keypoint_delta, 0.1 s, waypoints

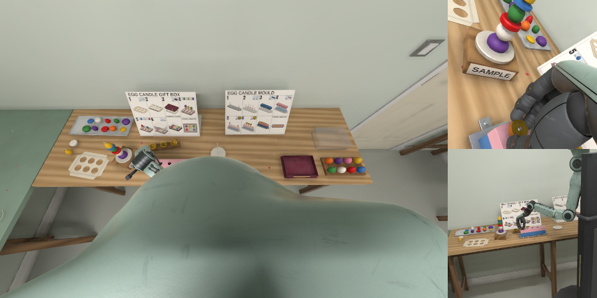R -429 813 311, 0 100 0, -64 0 77, 18, tips 20 36 149, 31 73 150, 8 73 150, -13 49 74. Base. Camera 1714, 0 90 44, 100 0 0

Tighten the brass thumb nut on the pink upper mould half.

R500500501485500508515500490t502521494i498488496m499490496r500501496 B500500500
